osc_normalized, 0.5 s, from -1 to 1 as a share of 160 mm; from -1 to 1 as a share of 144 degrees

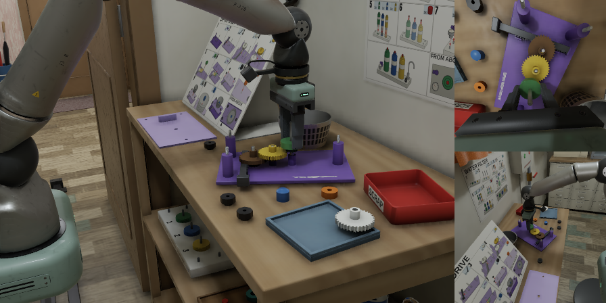R 582 -74 868, 0 0 -100, 4 100 0, 41. Base. Camera 128 -935 1214, 32 88 -35, 93 -36 -5

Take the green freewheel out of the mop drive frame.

[-0.015, 0.013, 0.575, 0.000, 0.000, 0.000, 0.43, 0.000, 0.000, 0.000]
